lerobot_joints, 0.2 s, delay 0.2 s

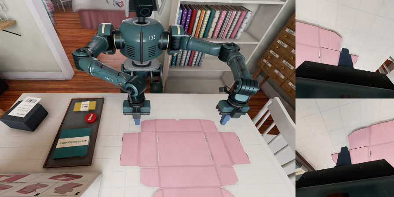R joints 98 9 -94 65 94 -88 56, 557 -19 46, 9 0 -100, 0 100 0, 0. L joints 99 53 -95 71 93 -89 18, 560 389 45, 9 0 -100, 1 100 0, 0. Torso joints 267. Base. Camera 902 3 584, -67 4 -74, 3 100 3
{"right_j1.pos": 98.3, "right_j2.pos": 8.8, "right_j3.pos": -94.1, "right_j4.pos": 65.2, "right_j5.pos": 94.5, "right_j6.pos": -88.4, "right_j7.pos": 56.5, "right_grip.pos": 0, "left_j1.pos": 98.8, "left_j2.pos": 53.0, "left_j3.pos": -94.9, "left_j4.pos": 71.4, "left_j5.pos": 92.8, "left_j6.pos": -88.6, "left_j7.pos": 17.9, "left_grip.pos": 0, "t1.pos": 266.5, "forward.pos": 0.0, "left.pos": 0.0, "turn_left.pos": 0.0}

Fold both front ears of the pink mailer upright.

{"right_j1.pos": 98.0, "right_j2.pos": 8.8, "right_j3.pos": -94.2, "right_j4.pos": 65.2, "right_j5.pos": 94.2, "right_j6.pos": -88.1, "right_j7.pos": 56.4, "right_grip.pos": 0, "left_j1.pos": 98.5, "left_j2.pos": 53.1, "left_j3.pos": -94.9, "left_j4.pos": 71.4, "left_j5.pos": 92.7, "left_j6.pos": -88.3, "left_j7.pos": 17.9, "left_grip.pos": 0, "t1.pos": 266.6, "forward.pos": -0.2, "left.pos": -0.1, "turn_left.pos": 0.0}
